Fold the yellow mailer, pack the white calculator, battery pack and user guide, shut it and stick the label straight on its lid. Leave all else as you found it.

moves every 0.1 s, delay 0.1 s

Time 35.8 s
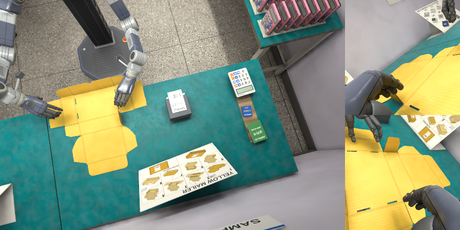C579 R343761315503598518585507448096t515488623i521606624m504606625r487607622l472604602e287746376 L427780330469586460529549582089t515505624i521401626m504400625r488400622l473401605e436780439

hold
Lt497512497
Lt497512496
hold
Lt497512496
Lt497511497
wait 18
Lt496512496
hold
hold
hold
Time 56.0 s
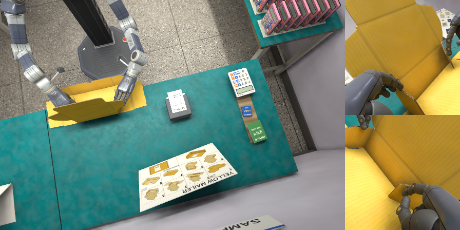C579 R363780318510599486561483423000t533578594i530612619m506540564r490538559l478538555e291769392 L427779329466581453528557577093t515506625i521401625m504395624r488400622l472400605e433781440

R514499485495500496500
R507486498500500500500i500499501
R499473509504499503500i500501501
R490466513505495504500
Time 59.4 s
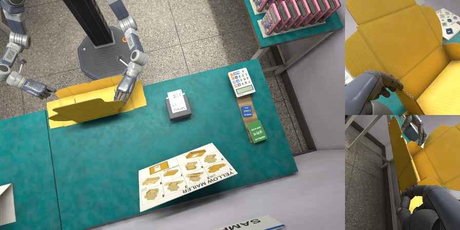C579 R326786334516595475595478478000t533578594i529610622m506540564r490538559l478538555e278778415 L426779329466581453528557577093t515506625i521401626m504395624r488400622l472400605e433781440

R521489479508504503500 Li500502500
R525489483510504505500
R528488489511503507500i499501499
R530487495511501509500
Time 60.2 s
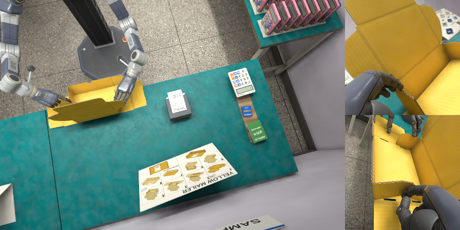C579 R346776326496600501595504469000t533578594i528609621m506540564r490538559l478538555e283759386 L427779329466581452528557577092t515506625i521401625m504395624r488400622l472400605e433781440

R524500519503497510500
R521504522503496509500
R515509524502496506500i501501500
R509509523501497504500
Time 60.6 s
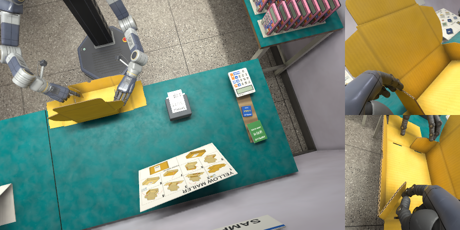C579 R355776334480598505594520473000t533578594i528610621m506540564r490538559l478538555e289754380 L427779329466581452528557577093t515506625i521401625m504395624r488400622l472400605e433781440

R505497513501498502500i501500500
R503482501i501500500
R501472495
R500468495i501500500 Li499501501
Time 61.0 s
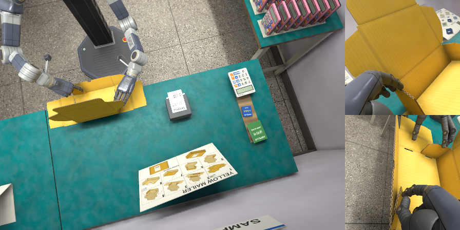C579 R358774340477597506594524476000t533578594i529610621m506540564r490538559l478538555e290754379 L427779329466581453528557577093t515506625i521401625m504395624r488400622l472400605e433781440

R499465496e501477487
R498466496i500499500
R498479497 Li499502500
hold
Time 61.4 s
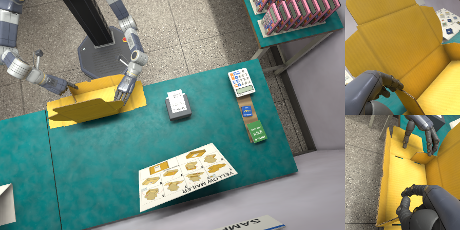C579 R357758338477597506594524476000t533578594i529610621m506540564r490538559l478538555e291744374 L427779329466581453528557577093t515506625i521400626m504395624r488400622l472400605e433781440

hold
hold
hold
hold
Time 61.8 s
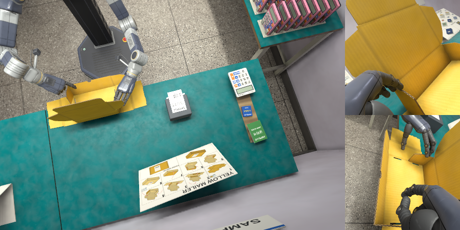C579 R357757338477597506594524476000t533578594i529609621m506540564r490538559l478538555e291744374 L427779329466581453528557577093t515506625i521400625m504395624r488400622l472400605e433781440

hold
Rt500499501i500501500
Rt501488514i498505498m500500508r500500502 Lm498536499
Rt498456530i496512493m499512533r499501522l501497508
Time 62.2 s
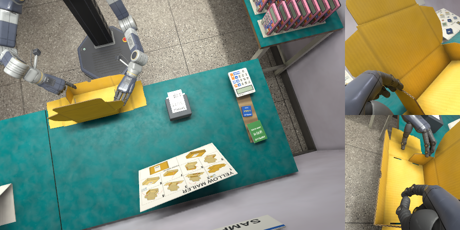C579 R356757338477597506594524476000t533577595i529610621m506540564r490538559l478538555e291744374 L427779329466581453528557577093t515506625i521400625m504395624r488400622l472400605e433781440

Rt490414525i494516489m499547550r498527550l499507537 Li499503501
Rt485406503i494514489m498582536r496574549l494547550 Li499502500
Rt485430486i496509492m499577510r499586523l491586522
Rt492463482l493579491 Li499502500
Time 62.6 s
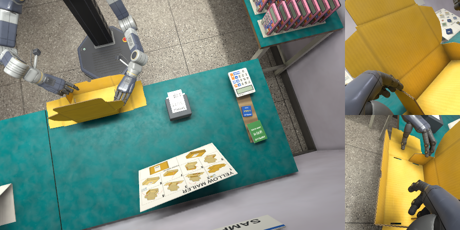C579 R356757338477597506594524476096t522487622i522627609m504600617r487583616l475561604e291744374 L426779329466581453528557577093t515506625i521401625m503395624r488400622l472400605e433781440

Rt497486489m500517493r501525491
Rt500495495r500512494
Rl500504496
Rt500499498 Li500502501
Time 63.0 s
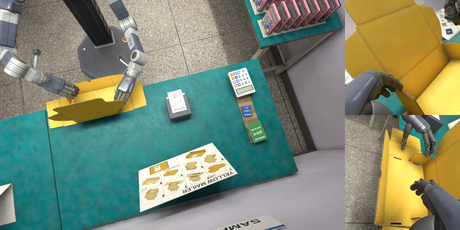C579 R356757338477597506594524476096t517464609i521630607m504630608r488628606l469624585e291744374 L426779329466581452528557577093t515506625i520401625m503395624r488400622l472400605e433781440

R494502499499503497500t497500498l500501499
R482506498498508492500t498500499 Lm500536499
R474509498497512488500
R471511499496513487500
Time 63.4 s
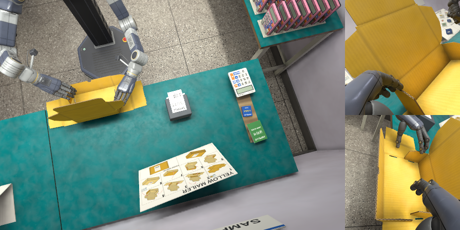C579 R352759338485599505594516468096t515464606i521630607m504630608r488631605l469625583e287748377 L427779329466581452528557577093t515506625i521401626m504395624r488400622l472400605e433781440

R472513500496512487500
R473515501496511486500 Lm499536498
R473518503496511486500 Li500503500
R473520504497511485500
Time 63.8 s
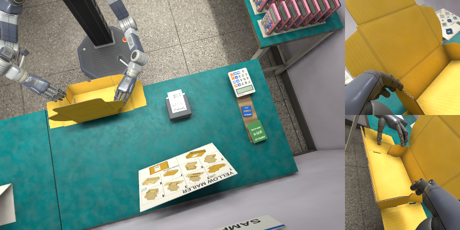C579 R339765338507600499587493451096t515464606i521630607m504630608r488631605l469625583e278763392 L426779329466581453528557577093t515506625i521401626m504395624r488400622l472400605e433781440

R473523506497509485500
R471526510497508484500
R471530513496507484500
R472535515496506484500 Li499502500m500536498
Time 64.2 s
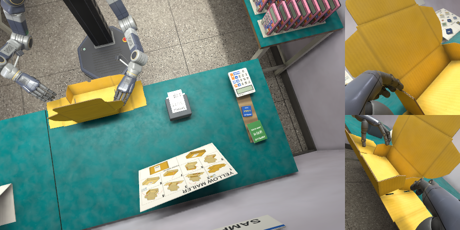C579 R327775342531595491575470441096t515464606i521630607m504630608r488631605l469625583e281779416 L426779329466581453528557577092t515506625i521401625m504395624r488400622l472400605e433781440

R478539515496506484500
R485541511495506484500 Li499501500
R495543507495506484500
R504545505495506484500
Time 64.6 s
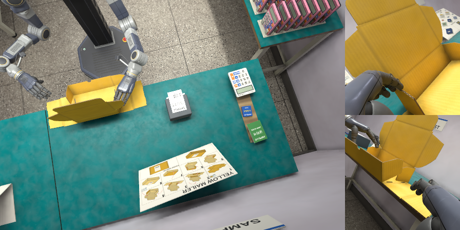C579 R319792347552583480558448438096t515464606i521630607m504630608r488631605l469625583e298788436 L426779329466581453528557577093t515506625i521401625m504395624r488400622l472400605e433781440

R510544503494506485500
R514540500494506487500 Li499502501
R516530492495506491500
R516517482497505495500
